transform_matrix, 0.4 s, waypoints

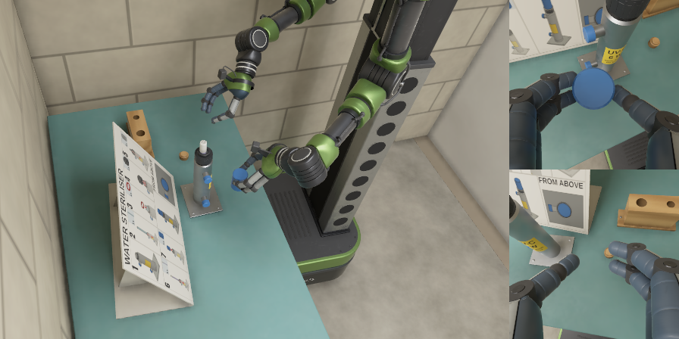R 432 37 203, 68 20 -71, 28 -96 0, 31, tips 0 -25 145, 12 24 147, -12 24 147. L 394 260 180, 61 -25 -75, -38 -93 0, 33, tips 0 25 144, 12 -25 146, -12 -25 147. Camera 675 982 1174, -25 -58 -78, -96 25 12
right matrix: 0.682 0.280 0.676 0.432 0.198 -0.960 0.198 0.037 0.704 -0.001 -0.710 0.203; gripper: 0.031; thumb: 0.000 -0.025 0.145; index: 0.012 0.024 0.147; middle: -0.012 0.024 0.147
left matrix: 0.694 -0.377 0.614 0.394 -0.285 -0.926 -0.247 0.260 0.662 -0.003 -0.750 0.180; gripper: 0.033; thumb: 0.000 0.025 0.144; index: 0.012 -0.025 0.146; middle: -0.012 -0.025 0.147

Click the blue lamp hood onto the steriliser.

right matrix: 0.682 0.280 0.675 0.432 0.198 -0.960 0.198 0.038 0.704 -0.002 -0.710 0.203; thumb: 0.000 -0.024 0.145; index: 0.012 0.024 0.146
left matrix: 0.720 -0.329 0.612 0.451 -0.277 -0.944 -0.181 0.218 0.637 -0.039 -0.770 0.326; gripper: 0.019; thumb: 0.000 0.002 0.135; index: 0.012 -0.005 0.140; middle: -0.012 -0.004 0.140
